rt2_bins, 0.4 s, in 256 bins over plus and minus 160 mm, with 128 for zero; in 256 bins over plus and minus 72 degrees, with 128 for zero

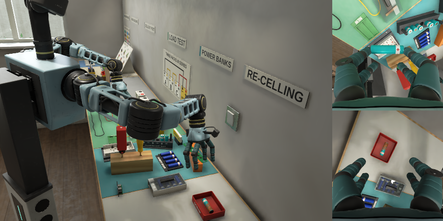R 316 -549 186, -18 -32 -93, -98 9 16, 87, tips 19 -52 131, 19 52 131, -19 52 131, -19 -52 131. L 412 14 204, -16 -35 -92, 42 -87 25, 61, tips 19 38 131, 19 -39 131, -19 -30 130, -19 31 131. Base. Camera -383 -948 762, 70 58 -42, 65 -76 3

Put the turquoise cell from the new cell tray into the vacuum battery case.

0 155 205 157 147 127 178 56 128 128 128 128 128 128 128 128 128 128 128 128 143 116 142 119 158 175 154 128 120 127 128 139 125 128 139 126 128 117 126 128 128 128
